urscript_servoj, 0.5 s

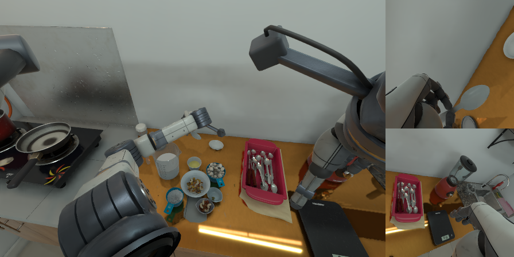R joints 127 8 -77 109 -86 103 -78, 318 63 447, 0 0 -100, 100 0 0, 96, tips 15 -12 123, 21 106 124, 4 106 125, -13 107 122, -28 104 102. L joints 10 57 -5 96 10 -89 35, 397 531 170, -29 42 -86, -76 -65 -6, 0, tips 18 -36 106, 19 -54 108, 7 -45 64, -10 -42 57, -21 -41 52. Torso joints 669. Camera 91 68 650, 46 61 -64, 80 -60 0
servoj([2.2101, 0.1423, -1.3365, 1.9102, -1.5005, 1.7918, -1.3684]) # right
rq_move(0) # right
set_thumb([0.015, -0.012, 0.123]) # right
set_index([0.021, 0.106, 0.124]) # right
set_middle([0.004, 0.106, 0.125]) # right
set_ring([-0.013, 0.107, 0.122]) # right
set_little([-0.028, 0.104, 0.102]) # right
servoj([0.1824, 0.9917, -0.0831, 1.6783, 0.1683, -1.5560, 0.6110]) # left
rq_move(255) # left
set_thumb([0.018, -0.036, 0.106]) # left
set_index([0.019, -0.054, 0.108]) # left
set_middle([0.007, -0.045, 0.064]) # left
set_ring([-0.010, -0.042, 0.057]) # left
set_little([-0.021, -0.041, 0.052]) # left
set_torso([0.669])

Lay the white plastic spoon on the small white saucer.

servoj([0.4532, 0.7666, -0.1877, 1.1553, 0.1924, -1.0987, 0.5086]) # left
set_thumb([0.018, -0.040, 0.104]) # left
set_index([0.020, -0.051, 0.105]) # left
